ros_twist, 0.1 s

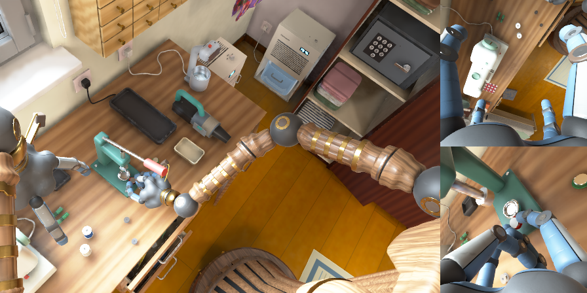R 709 234 61, 78 22 -59, -57 -16 -81, 0, tips 0 34 116, 19 1 180, 0 -5 143, -19 1 180. L 622 526 570, 0 0 -100, 0 -100 0, 195, tips 0 110 179, 110 0 179, 0 -110 179, -110 0 179. Camera 290 493 1338, 24 -43 -87, -60 -77 22

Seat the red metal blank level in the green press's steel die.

right_twist: {linear: {x: 0.067, y: 0.020, z: 0.001}, angular: {x: 0.00, y: 0.00, z: 0.00}}
right_gripper: {position: 0.000}
right_thumb: {thumb_x: 0.000, thumb_y: 0.000, thumb_z: 0.000}
right_index: {index_x: 0.000, index_y: 0.000, index_z: 0.000}
right_middle: {middle_x: 0.000, middle_y: 0.000, middle_z: 0.000}
right_ring: {ring_x: 0.000, ring_y: 0.000, ring_z: 0.000}
left_twist: {linear: {x: 0.000, y: 0.000, z: 0.000}, angular: {x: 0.00, y: 0.00, z: 0.00}}
left_gripper: {position: 0.195}
left_thumb: {thumb_x: 0.000, thumb_y: 0.000, thumb_z: 0.000}
left_index: {index_x: 0.000, index_y: 0.000, index_z: 0.000}
left_middle: {middle_x: 0.000, middle_y: 0.000, middle_z: 0.000}
left_ring: {ring_x: 0.000, ring_y: 0.000, ring_z: 0.000}
